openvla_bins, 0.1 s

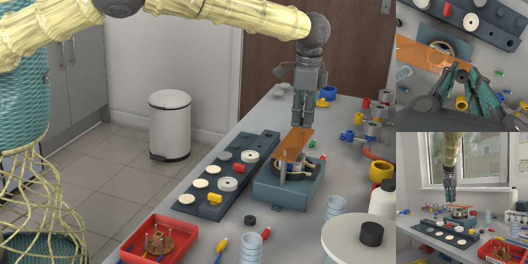R 272 -37 1372, 0 90 44, 34 -42 84, 24. Camera 747, 1 -90 -45

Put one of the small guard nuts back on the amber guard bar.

128 130 129 128 128 128 38
